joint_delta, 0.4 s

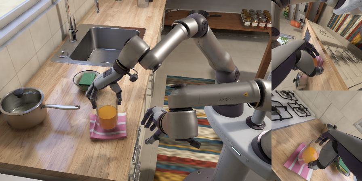R joints -22 37 75 -50 52 57, 657 -149 143, 0 0 -100, 97 -25 0, 78, tips 18 5 137, 27 99 138, 5 101 138, -16 94 134. L joints -16 38 61 28 75 -121, 562 48 134, 40 -29 -87, 53 85 -4, 46, tips 17 -20 137, 25 -82 138, 6 -83 137, -15 -83 134. Camera 815 556 781, -29 -72 -63, -93 37 0

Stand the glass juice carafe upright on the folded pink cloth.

R507495534482477524485t501537495i498478499m500486499r500501500 Lt500500500i500500500m500500500r500500500
